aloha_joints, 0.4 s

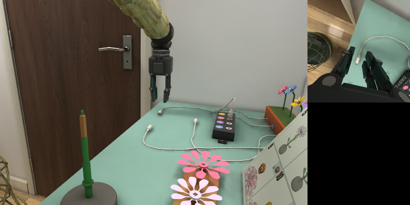R joints 100 -2 72 79 103 74 -2, 715 283 64, 1 0 -100, 99 -16 1, 33. Torso joints 596. Camera 756 -526 284, -8 95 -29, 100 9 2
[1.740, -0.043, 1.254, 1.382, 1.797, 1.284, -0.042, 0.29, 0.596]

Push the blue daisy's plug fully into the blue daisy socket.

[1.702, -0.044, 1.223, 1.371, 1.768, 1.250, -0.046, 0.29, 0.596]
